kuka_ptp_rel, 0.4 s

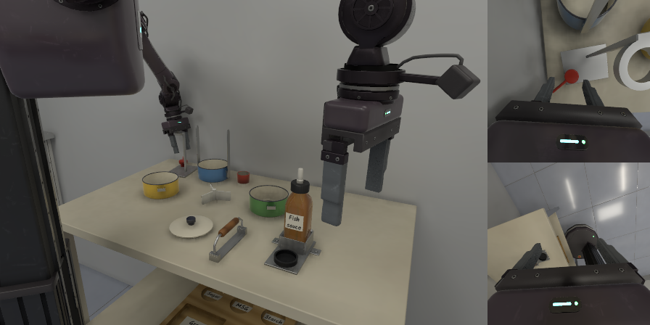R joints 135 74 -140 123 -78 6 -167, 374 -336 303, 0 0 -100, -85 -53 0, 110. L joints 50 84 -111 54 -26 41 29, 263 679 79, 16 -21 -96, -78 -63 0, 55. Torso joints 935. Base. Camera 137 -658 478, 26 91 -33, 96 -28 0

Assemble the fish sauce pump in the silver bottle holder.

L: PTP_REL {A1 -2.87, A2 -0.72, A3 0.39, A4 0.39, A5 3.86, A6 -0.63, A7 3.78}
